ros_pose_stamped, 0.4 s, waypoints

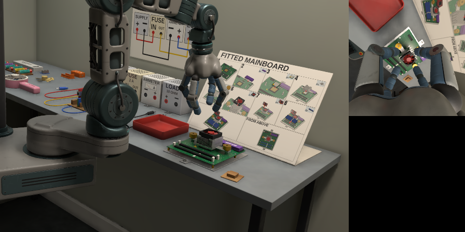R 480 -93 142, 18 2 -98, 49 -87 7, 58, tips 0 -38 158, 38 0 158, 0 38 158, -39 0 158. Base. Camera -235 -1089 469, 50 81 -29, 86 -50 9
pose: {position: {x: 0.4798, y: -0.0930, z: 0.1424}, orientation: {x: 0.962, y: 0.256, z: 0.091, w: 0.012}}
gripper: {position: 0.0578}
thumb: {thumb_x: 0.0000, thumb_y: -0.0384, thumb_z: 0.1576}
index: {index_x: 0.0384, index_y: 0.0000, index_z: 0.1577}
middle: {middle_x: 0.0000, middle_y: 0.0384, middle_z: 0.1579}
ring: {ring_x: -0.0389, ring_y: 0.0000, ring_z: 0.1580}
base: {forward: 0.0000, left: 0.0000, turn_left: 0.000}

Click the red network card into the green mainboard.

pose: {position: {x: 0.4452, y: 0.0157, z: 0.1507}, orientation: {x: 0.879, y: 0.433, z: 0.199, w: 0.016}}
gripper: {position: 0.0573}
thumb: {thumb_x: 0.0000, thumb_y: -0.0378, thumb_z: 0.1576}
index: {index_x: 0.0380, index_y: 0.0000, index_z: 0.1576}
middle: {middle_x: 0.0000, middle_y: 0.0381, middle_z: 0.1578}
ring: {ring_x: -0.0390, ring_y: 0.0000, ring_z: 0.1580}
base: {forward: 0.0000, left: 0.0000, turn_left: 0.001}
